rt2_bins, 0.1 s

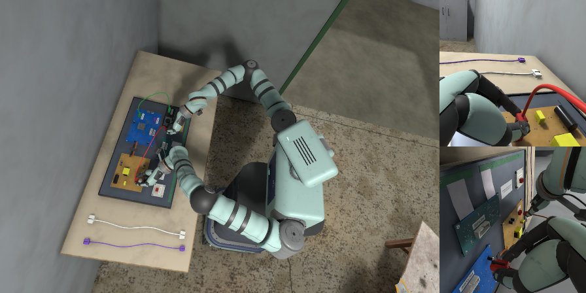R 577 -201 915, 68 -1 -73, 1 100 0, 2, tips 14 29 104, 15 50 105, 6 37 52. L 646 45 879, 82 1 -57, 3 -100 2, 2, tips 13 -30 103, 13 -52 105, 6 -38 52. Base. Camera 482 359 1960, -14 -45 -88, -97 -12 21

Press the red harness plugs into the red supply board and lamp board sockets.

0 128 128 128 128 128 128 255 128 126 129 127 130 128 128 128 128 128 128 128 128 128 128 255 128 128 128 128 128 128 128 128 128 128 128 128
